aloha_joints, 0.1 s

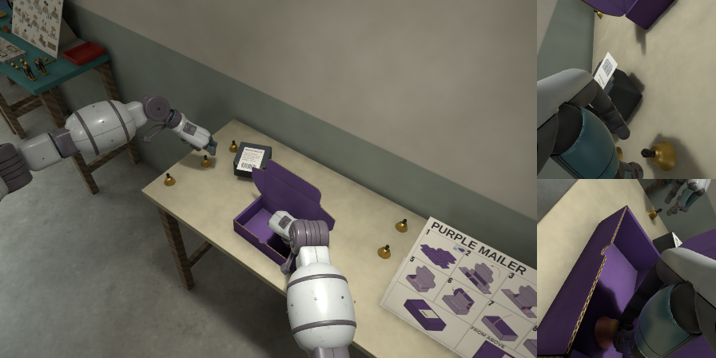R joints 59 29 -52 92 55 -54 -47, 763 -21 843, 43 -5 -90, 14 99 1, 0, tips 22 43 153, 24 72 155, 9 55 79. L joints 61 51 -42 75 87 -52 -76, 827 429 876, 40 14 -91, -34 94 0, 20, tips 21 -30 153, 23 -86 155, 9 -54 93. Torso joints 513. Base. Camera 224 -346 1809, 52 41 -75, 64 -76 3
[1.059, 0.896, -0.735, 1.304, 1.522, -0.915, -1.329, 0.16, 0.021, -0.030, 0.153, 0.023, -0.086, 0.155, 0.009, -0.054, 0.093, 1.035, 0.514, -0.908, 1.614, 0.961, -0.946, -0.816, 0.00, 0.022, 0.043, 0.153, 0.024, 0.072, 0.155, 0.009, 0.055, 0.079, 0.513, 0.000, 0.000, 0.000]

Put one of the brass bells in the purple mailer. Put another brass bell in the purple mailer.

[1.044, 0.881, -0.733, 1.280, 1.523, -0.900, -1.354, 0.10, 0.021, -0.035, 0.153, 0.023, -0.080, 0.155, 0.009, -0.054, 0.093, 1.036, 0.515, -0.908, 1.615, 0.962, -0.948, -0.815, 0.00, 0.022, 0.045, 0.153, 0.024, 0.071, 0.155, 0.009, 0.055, 0.079, 0.513, 0.000, 0.000, 0.000]
